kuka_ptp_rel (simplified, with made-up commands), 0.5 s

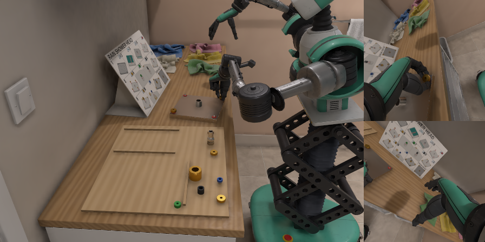R joints 75 99 -35 131 -88 80 -143, 400 -328 238, 0 0 -100, 100 0 0, 96, tips 15 -12 123, 21 106 124, 4 106 125, -13 107 122, -28 104 102. L joints 85 29 -84 115 66 -60 20, 405 -89 35, 0 1 -100, -38 92 1, 17, tips 14 -33 123, 24 -65 125, 6 -64 124, -10 -41 58, -22 -41 52. Torso joints 212. Base. Camera 446 1185 625, 10 -87 -49, -100 -10 -3

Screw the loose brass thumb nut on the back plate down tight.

R: PTP_REL {A1 0.06, A2 -0.13, A3 0.17, A4 0.16, A5 -0.03, A6 0.23, A7 0.21}
L: PTP_REL {A1 -1.03, A2 -3.12, A3 2.91, A4 -11.03, A5 23.94, A6 -3.15, A7 -42.84}
L: GRIP(20.0)
L: SET_thumb({thumb_x -2.3, thumb_y 16.2, thumb_z 4.6})
L: SET_index({index_x 2.2, index_y -13.9, index_z 4.3})
L: SET_middle({middle_x 0.0, middle_y -7.0, middle_z 2.3})
L: SET_ring({ring_x 0.1, ring_y 0.2, ring_z 1.3})
L: SET_little({little_x -0.4, little_y 1.0, little_z 0.6})
